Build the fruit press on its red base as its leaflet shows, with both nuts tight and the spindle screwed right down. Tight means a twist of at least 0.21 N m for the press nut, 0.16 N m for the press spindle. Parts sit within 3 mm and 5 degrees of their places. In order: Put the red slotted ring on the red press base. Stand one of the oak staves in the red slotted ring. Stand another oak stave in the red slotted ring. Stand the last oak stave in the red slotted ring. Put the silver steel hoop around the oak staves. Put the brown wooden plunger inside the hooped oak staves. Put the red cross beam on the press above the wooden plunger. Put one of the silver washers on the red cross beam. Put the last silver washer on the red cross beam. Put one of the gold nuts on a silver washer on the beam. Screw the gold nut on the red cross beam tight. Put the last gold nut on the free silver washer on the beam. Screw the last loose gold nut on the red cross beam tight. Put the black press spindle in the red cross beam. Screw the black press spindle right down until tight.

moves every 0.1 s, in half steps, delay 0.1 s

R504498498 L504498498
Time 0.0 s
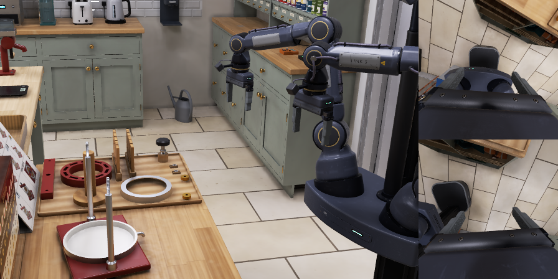C521 R530655736500600500446500584110e595577697 L574638609500600500446500584110e646576578

R502492499 L504494498
R502478499e500482500 L502480499e500482500
R502462499e500464500 L502462499e500464500
R504450498e502454499 L504450498e500454500
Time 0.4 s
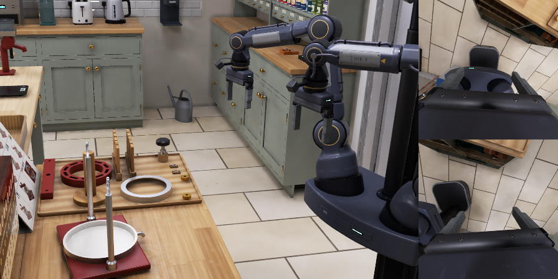C521 R529652736500600500446500584110e595576697 L574635609500600500446500584110e646575578

R504448498e502456499 L504448498e502456499
R504450498e502456499 L504450498e500456500
R504460498e500456500 L502462499e500456500
R502474499e498464501 L502476499e500464500
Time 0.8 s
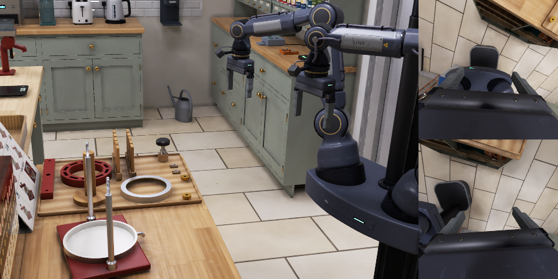C521 R530642736500600500446500584110e596567697 L574625609500600500446500584110e646565578

R502490499
hold
hold
L504498498
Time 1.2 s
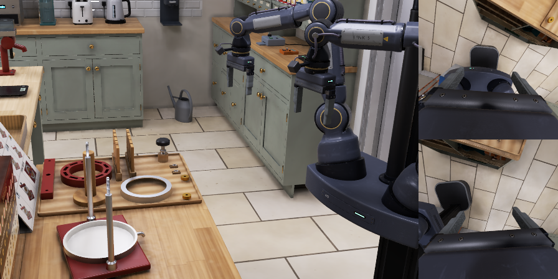C521 R529641736501600500446500584110e595562698 L574623609500600500446500584110e646561578

hold
B501500498
B503498493
B506496486
B510493478
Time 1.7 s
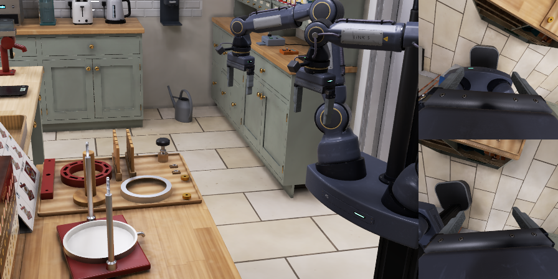C521 R530640737500600500447500585110e595563699 L573623610500600500447500585110e643561578

B513491470
B517489462
B520488455
B523485449
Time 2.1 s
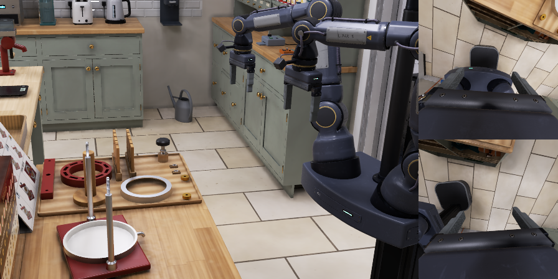C521 R532640746500600500454500589110e594563702 L565623616500600500454500589110e633561578

B524483443
B527481437
B529480431
B532478427
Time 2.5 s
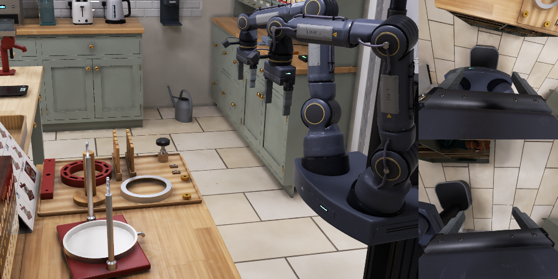C521 R538640764500600500469500595110e592563710 L550623630500600500469500595110e611561581

B533477423
B535475419
B536474415
B536474416
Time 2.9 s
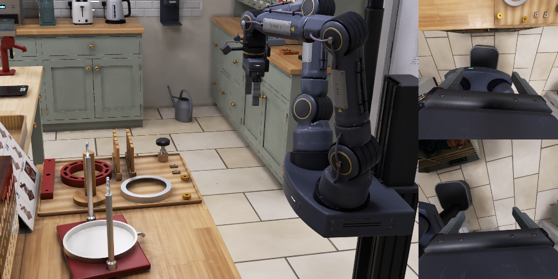C521 R553640788500600500494500600110e592563724 L531623656500600500494500600110e574561596

B537473413
B537473413
B536474414
B536474414
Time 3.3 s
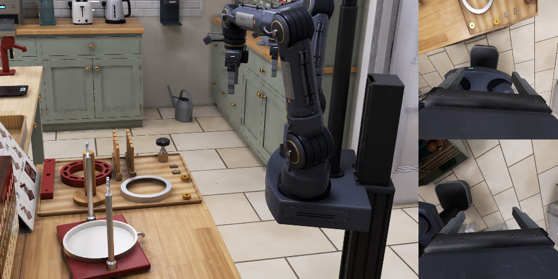C521 R571640806500600500516500599110e595563734 L520623682500600500516500599110e553561611

B536474415
B535475419
B534477422
B532478426
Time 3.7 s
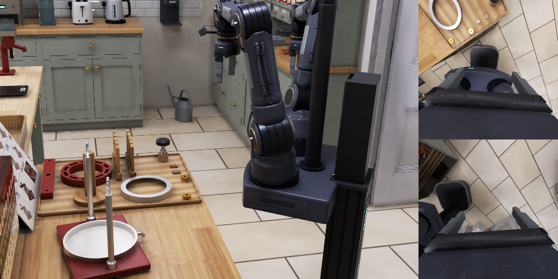C521 R596640821500600500540500592110e601563745 L516623713500600500540500592110e530561636

B530479430
B528480434
B525482441
B523484445
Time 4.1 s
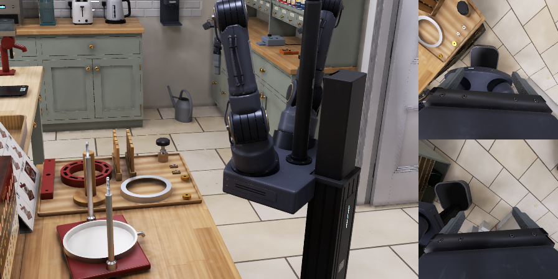C521 R618640828500600499558500582110e608563753 L518623739500600500558500582110e516561661

B521486452
B517489461
B514491468
B511493476
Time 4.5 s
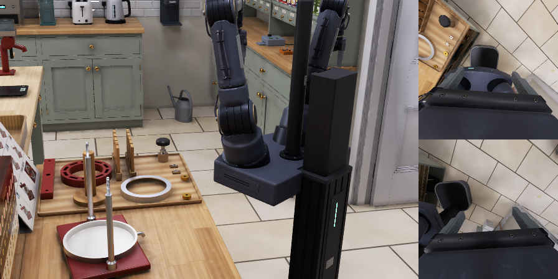C521 R635640830500600500569500573110e613563757 L523623757500600500569500573110e509561679

B508495482
B504498490
hold
hold
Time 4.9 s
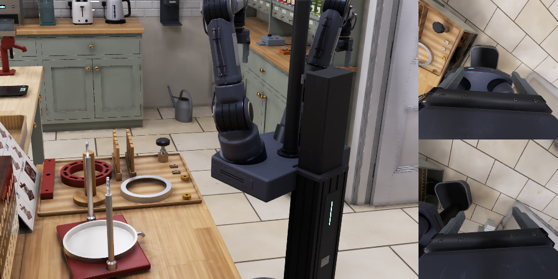C521 R641640831500600499573500569110e616563759 L525623763500600500573500569110e507561687

hold
hold
L482494488
L462490475
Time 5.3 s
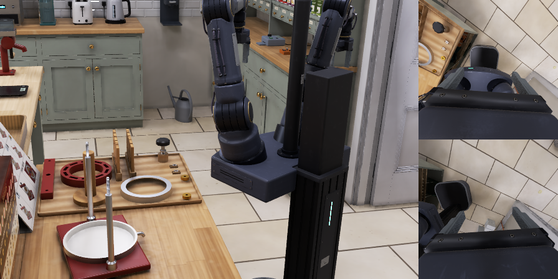C521 R641640830500600500573500569110e616563759 L525623763500600500573500569110e507561687

L437508461500498500500
L418530453
L410542448500498500500
L409542446500498500500
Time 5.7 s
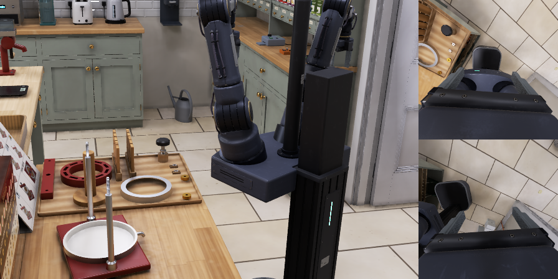C521 R641640830500600500573500569110e616563759 L511626755500600500572500569110e503561676

L406544445500498500500
L409544446500496500500
L410542448
L407544447501496502470
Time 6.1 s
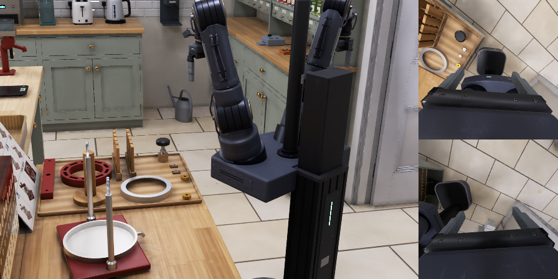C521 R641640830500600500573500569110e616563759 L494634746501600500571500571110e500562669

L410542448
L407544447
L407544447500496500500
L407544447
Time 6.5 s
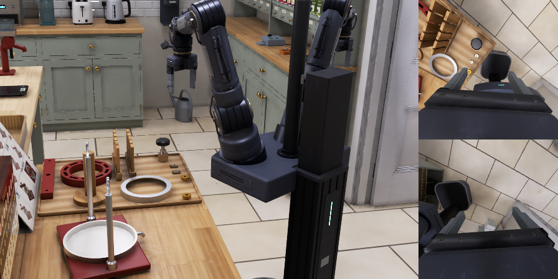C521 R641640830500600500573500569110e616563759 L472645734500600500569500572081e499563665

L407544447499496503500
L410542448499496503500
L410542448
L410542448500496500500
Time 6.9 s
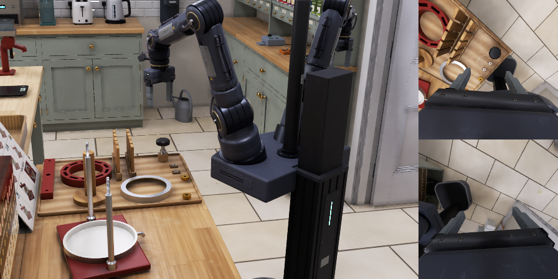C521 R641640830500600500573500569110e616563759 L455653725500600500567500574080e497563667

L407544447
L408544449501496502500
L410544448
L409544446501496502500
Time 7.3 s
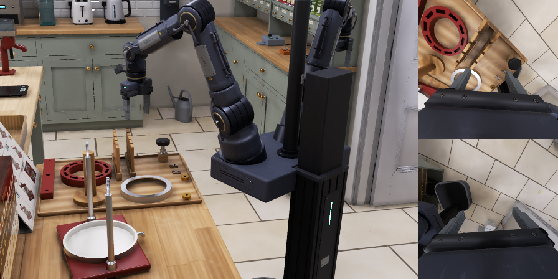C521 R641640830500600500573500569110e616563759 L436662715501600500566500575080e490565673

L410544448
L410544448500496500500
L410544448
L412548449501498502500
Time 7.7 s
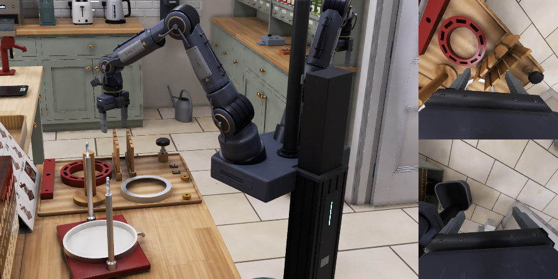C521 R641640830500600500573500569110e616563759 L416672704501600500564500577080e478572680

L421558454501498502500
L432572461
L450580473501498502500
L469580482
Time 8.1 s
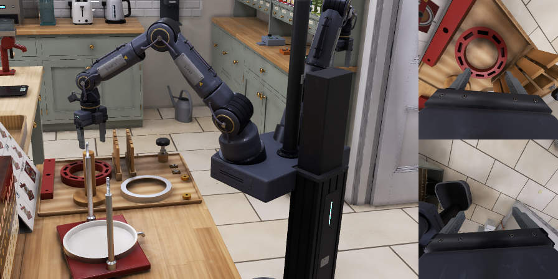C521 R641640830500600500573500569110e616563759 L398687694501600500563499578080e460586683

L486566493
L496548495e480528515
L499522498e492512512
Le498504505
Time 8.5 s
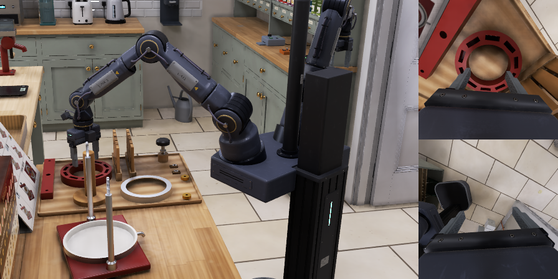C521 R641640830500600500573500569110e616563759 L395699692500600500562499578080e456592685

L502500499
hold
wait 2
L503498501
L503496501
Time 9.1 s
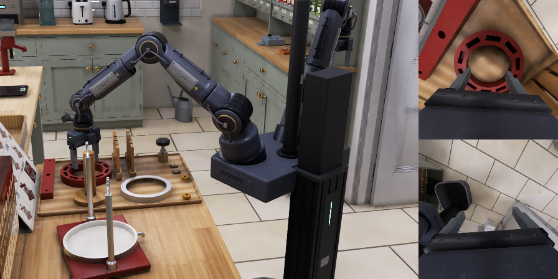C521 R641640830500600500573500569110e616563759 L395700692500600500562500578080e456592685

hold
hold
hold
L502520499
L502538499
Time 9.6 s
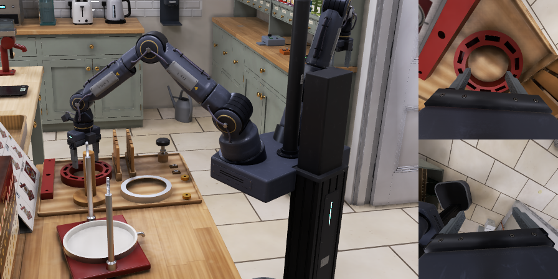C521 R641640830500600500573500569110e616563759 L395700692500600500562500578080e456592685

L502542499
L501532497498498501525
L501520497
L502508499500500500500
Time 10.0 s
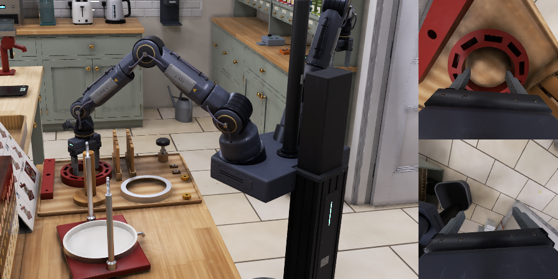C521 R640640830500600500573500569110e616563759 L395708692500600500562500579080e453596687

hold
hold
hold
hold
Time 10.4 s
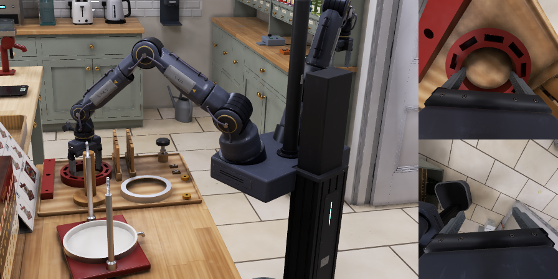C521 R641640830500600500573500569110e616563759 L395709692500600500562500579101e452597687

hold
L502470499
L501438497
L499402498
L502388495
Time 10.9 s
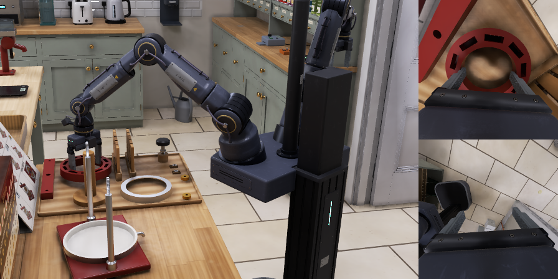C521 R640640830500600500573500569110e616563759 L395701692500600500562500579101e455594686

L503380486
L504380472500498500500
L504390457500496500500
L506394441
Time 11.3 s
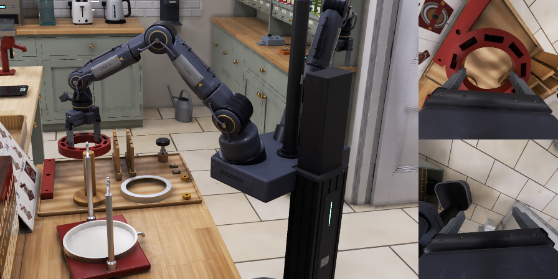C521 R641640830500600500573500569110e616563759 L395675687500600500561500579101e465581680

L510408425500496500500
L510418414500496500500
L512426407500496500500
L514428401501496502500
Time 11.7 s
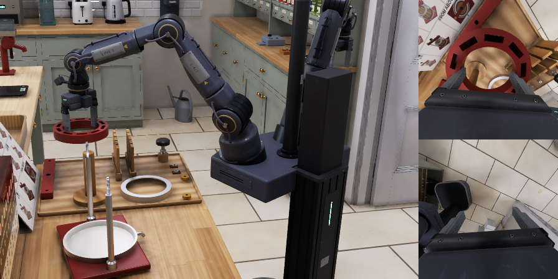C521 R641640830500600500573500569110e616563759 L397660673501600500559500581101e470577674

L518432402500496500500
L521436403500494500500
L524438400
L526444401500496500500
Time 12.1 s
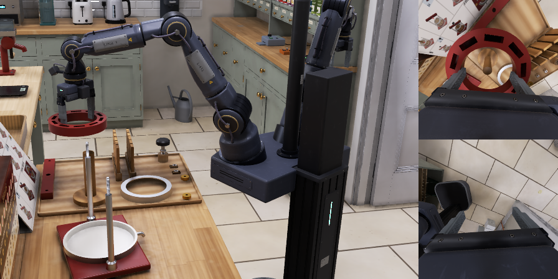C521 R640640830500600500573500569110e616563759 L400646652500600500556500583101e476574667

L528446398498494501500
L530448395498494501500
L534454398500494500500
L537460394
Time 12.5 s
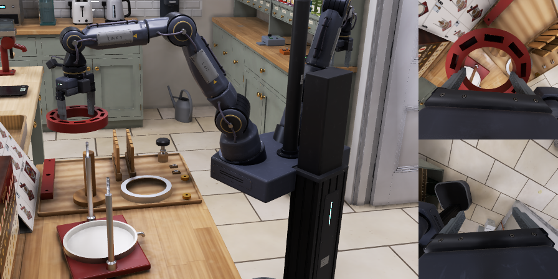C521 R640640830500600500573500569110e616563759 L407635628500600500553500585101e478573660

L541464395498496501500
L544468396498496501500
L548474396500494500500
L550482395500494500500
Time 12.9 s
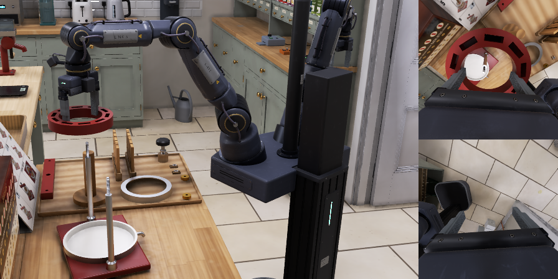C521 R641640830500600500573500569110e616563759 L414629609500600500551500586101e478575656

L553486396
L554496398498496501500
L553520407498496501500
L547548418
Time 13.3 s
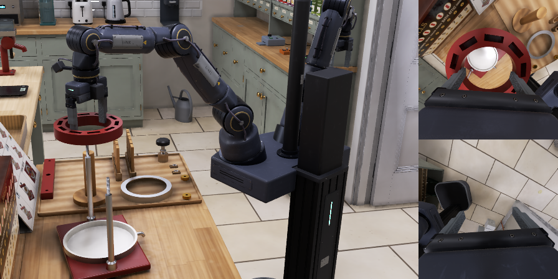C521 R641640830500600500573500569110e616563759 L425629587500600500548500587101e475579647

L535576443500496500500
L521598466
L510610487
L502612499
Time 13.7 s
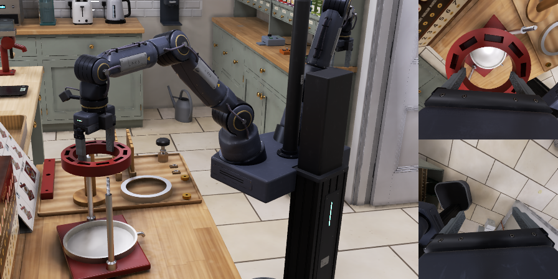C521 R641640830500600500573500569110e616563759 L431647576500600500547500588101e474583642

L500610504e475520502
L502610504
L501610502
L501610502
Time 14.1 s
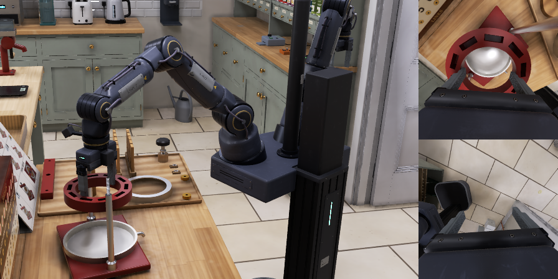C521 R640640830500600500573500569110e616562759 L431671576500600500547500588101e469588641

L501604502
L503590501
L503568501
L502548504
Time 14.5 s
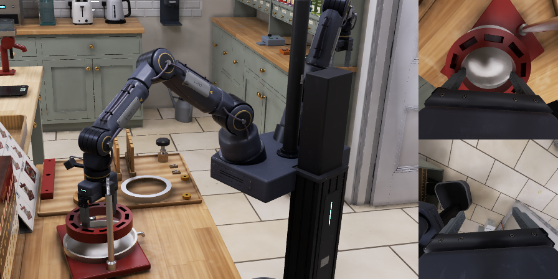C521 R640640830500600500573500569110e616562759 L431693576500600500547500588101e464596637

L503520501
hold
hold
hold
L501496502
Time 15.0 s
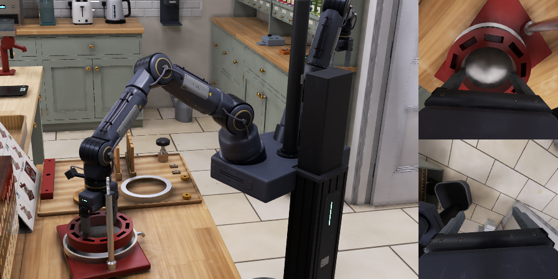C521 R641640830500600500573500569110e616562759 L431698576500600500547500588101e462600636

L501502502
L502506504
L502506504
L501506502498500501500
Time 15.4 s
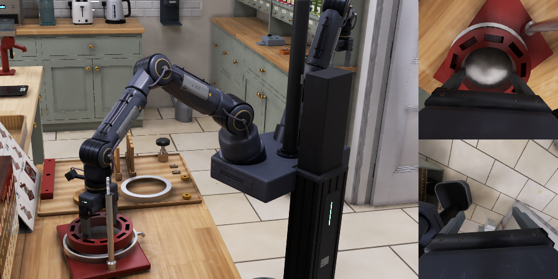C521 R640640830500600500573500569110e616562759 L431700576500600500547500588101e462600636

L500506500
L501506502
L501506502
L503508501
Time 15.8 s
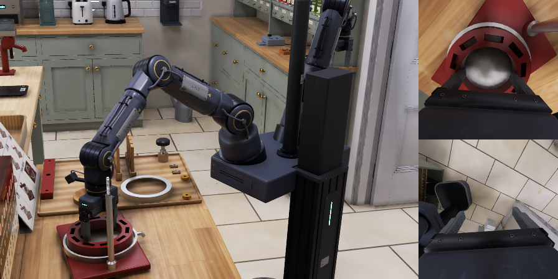C521 R640640830500600500573500569110e616562759 L430702577500600499547501588101e461601636

L502506499
L502502499
hold
hold
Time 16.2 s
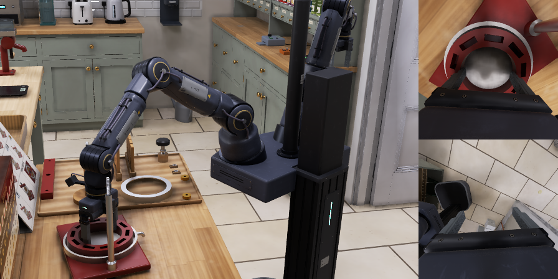C521 R641640830500600500573500569110e616562759 L430704576500600500547500588101e461602635

L503496501500500500490
L503496501500500500490
L502496499500500500490
hold
L503498501500500500493
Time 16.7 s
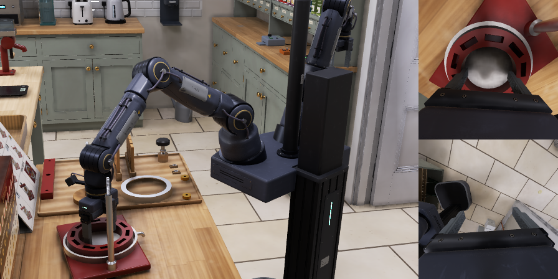C521 R641640830500600500573500569110e616562759 L430703576500600500547500588091e461602635

hold
L501490502
L501466502
L503440512500502500500
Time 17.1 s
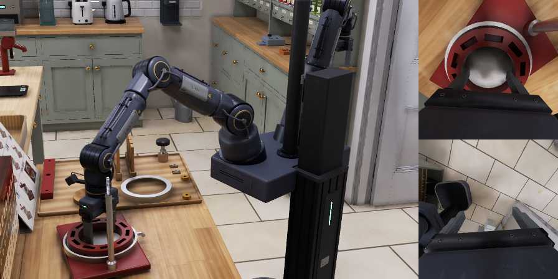C521 R641640830500600500573500569110e616562759 L430702576500600500547500588084e461602635

L508422531502506504500
L513428559503512507500
L519450583506516509500
L521474599508518510500
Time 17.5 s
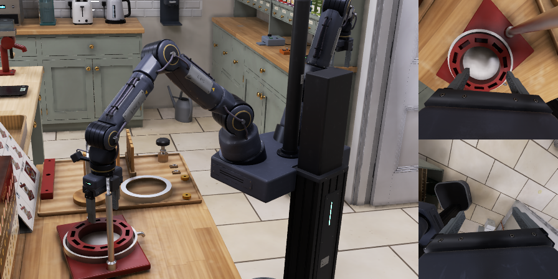C521 R641640830500600500573500569110e616562759 L432688585496600501552501586084e467590641

L520482608509520511500
L519482609509522511460
L516482608511524511460
L515484611512524513460
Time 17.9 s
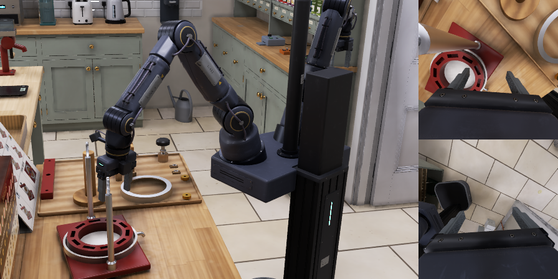C521 R641640830500600500573500569110e616562759 L436684607489599508564501577084e478577649

L512484609513526512500
L509482611513526512460
L506482610515526509461
L505482613515526511500
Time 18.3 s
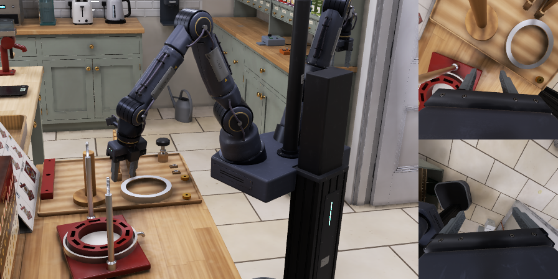C521 R641640830500600500573500569110e616562759 L439681630483597519577501564046e490569653

L501482610515526511500
L500482610516526508500
L498482611516526507500
L496482612516524507500
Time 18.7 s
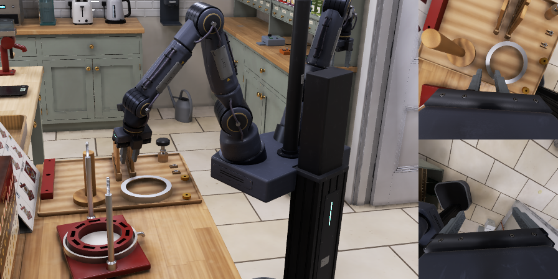C521 R641640830500600500573500569110e616562759 L439677654482593533588500548028e498565655

L495480610516522507500
L494482608516522507500
L490482608515522505500
L488484602512518504500
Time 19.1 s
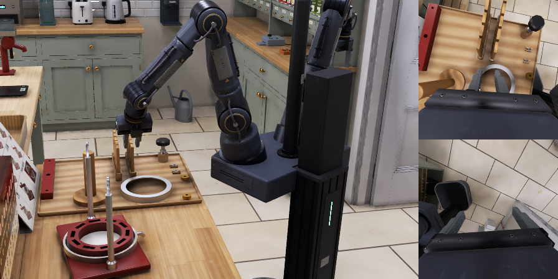C521 R641640830500600500573500569110e616562759 L438673680485587546595500531028e500564656

L487490596510514503500
L492500575510510503500
L494516543505506502500
L497524519503504501500
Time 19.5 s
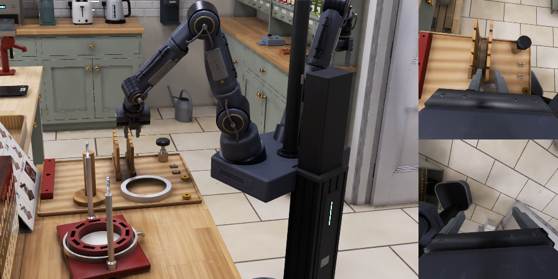C521 R641640830500600500573500569110e616562759 L436672695487584552597500524028e496565656

hold
L500504500
hold
hold
L501516497
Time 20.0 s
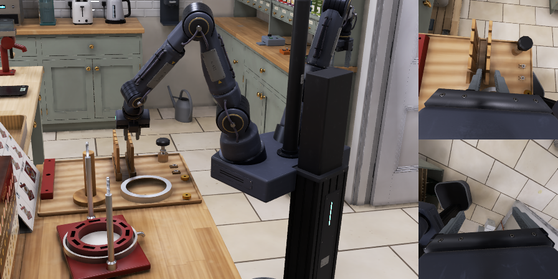C521 R641640830500600500573500569110e616562759 L435675697488584553597500523028e493567657

L501532497
L501544497
L501544497
L501538497
